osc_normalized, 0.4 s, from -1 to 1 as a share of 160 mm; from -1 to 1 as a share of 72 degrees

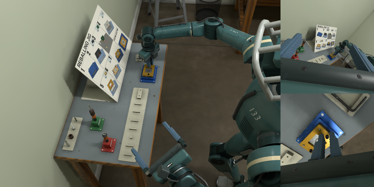R 539 -430 50, 1 1 -100, -54 -84 -1, 12. L 425 190 446, 66 -75 -7, -70 -65 30, 110. Base. Camera 325 569 1240, 16 -55 -82, -98 -16 -9

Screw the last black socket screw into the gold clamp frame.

[0.000, 0.000, 0.000, 0.000, 0.000, 0.003, 1.00, 0.000, 0.000, 0.000, 0.000, 0.000, 0.000, -1.00, 0.000, 0.000, 0.000]
